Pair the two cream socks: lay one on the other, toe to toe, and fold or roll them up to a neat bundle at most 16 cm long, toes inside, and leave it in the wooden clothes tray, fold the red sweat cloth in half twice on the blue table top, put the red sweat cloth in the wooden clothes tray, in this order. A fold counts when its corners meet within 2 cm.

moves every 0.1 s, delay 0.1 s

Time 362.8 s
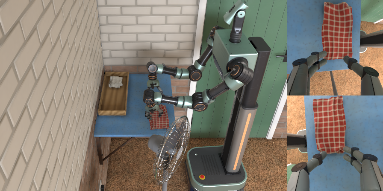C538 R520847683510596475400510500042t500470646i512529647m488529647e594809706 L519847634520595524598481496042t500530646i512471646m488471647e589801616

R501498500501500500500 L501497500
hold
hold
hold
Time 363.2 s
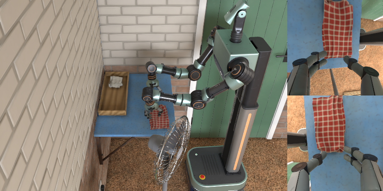C538 R520846683510597477401510500042t500470646i512529647m488529647e591808705 L519846634521596521598480496042t500530646i512471646m488471647e587798618

hold
R501499500
R501499500
R501500500 L501499500
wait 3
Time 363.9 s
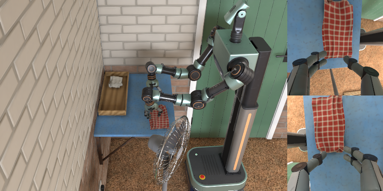C538 R520847683510597477401510500042t500470646i512529647m488529647e591808705 L519846634521596521598480496042t500530646i512471646m488471647e586798617

R503499501500498501500t500501500i500499500m500499500 L506497498506499506500
R505499504499496503500 L513494495511497512500
R510498507499492506500 L522489491512497515500
R515498509499489508500 L530484489512497515500
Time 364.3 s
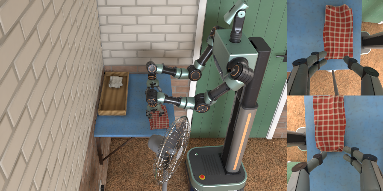C538 R520847684508597476400507496041t500471646i512528647m488528647e593808705 L522845633509595531600491497042t500530646i512471646m488471647e593804616

R519499512499485509500 L537480487511498514500
R522500514499483510500 L542478485509498514500
R525500515501481511500 L546477484507497514500
R528500515502480510500 L548477483507497513500
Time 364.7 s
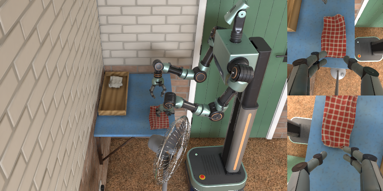C538 R528847690500597476404493474040t500471646i512528647m488528647e602814708 L537836627487589544599513501042t500530646i512471646m488471647e614816609

R529500515503479509500 L549482484505498511500
R527500515504479509500 L549490486502499507500
R526500515505479508500 L549500488498499502500
R526500517506479507500 L549509489494500498500
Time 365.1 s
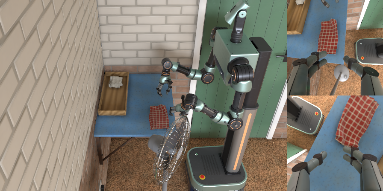C538 R540847696492598480418482445040t500471646i512528647m488528647e617818710 L557830620474584547596527505042t500530646i512471646m488471647e639820593

R527500517507478506500 L549515490491501494500
R527500517508478505500 L548518491488501492500
R524500515507481504500 L543517493488500492500
R520500513506484503500 L537515494489500492500
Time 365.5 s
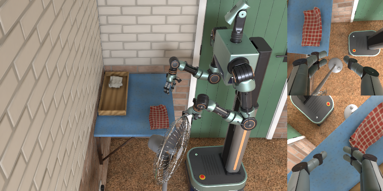C538 R551847703489599487441483421040t500471646i512528647m488528647e629820712 L578837616481592535598520501042t500530646i512471646m488471647e659817591

R514500510505488502500 L527511495492500494500
R509500506503492501500 L517507496495500496500
R505500502502496500500 L508504497
hold
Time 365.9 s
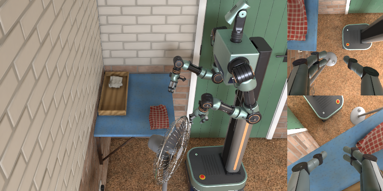C538 R556847707488599491455486412040t500471646i512528647m488528647e636820713 L588842614488596525599512500042t500530646i512471646m488471647e668815602

hold
L501499500
hold
hold
B502500506
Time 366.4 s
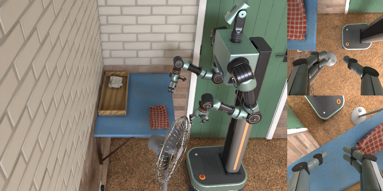C538 R556847707488599491455487412040t500471646i512528647m488528647e636820712 L588842613488596525599512500042t500530646i512471646m488471647e669815602

B505499518
B509497534
B512496548
B515496559
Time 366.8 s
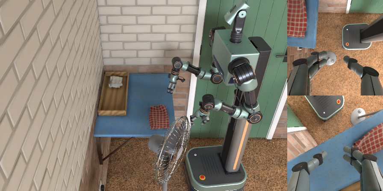C538 R553847702489599491459487410040t500471646i512528647m488528647e632820711 L589842610487596524599512505042t500530646i512471646m488471647e670815603

B518496568
B519495573
B519495572
B518495570
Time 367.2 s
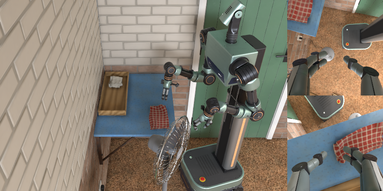C538 R539847683491599489477487403040t500471646i512528647m488528647e616820707 L593842600483596521596512524042t500530646i512471646m488471647e674815608

B517496564
B514497554
B511497541
B507498527
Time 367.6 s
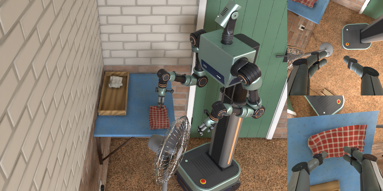C538 R530847662493599487496487401040t500471646i512528647m488528647e601820701 L598842591479596518590512541042t500530646i512471646m488471647e676815614

B503499511
hold
hold
R501503501501500499500 B500500501
